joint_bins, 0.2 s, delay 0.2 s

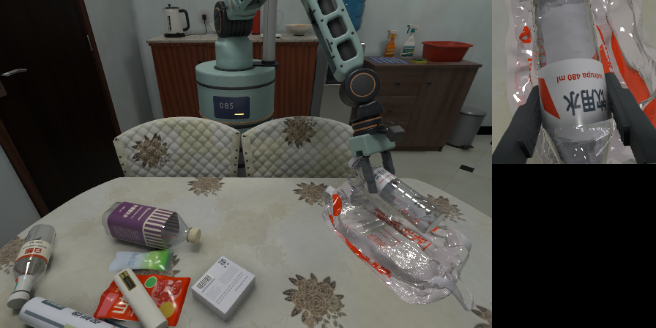R joints -28 62 10 81 118 -9 57, 665 418 146, 46 29 -84, 53 -85 1, 51. Torso joints 245. Camera 1172 158 507, -85 -9 -52, -9 100 -1

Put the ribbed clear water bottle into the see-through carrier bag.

116 140 109 119 127 144 141 150 128
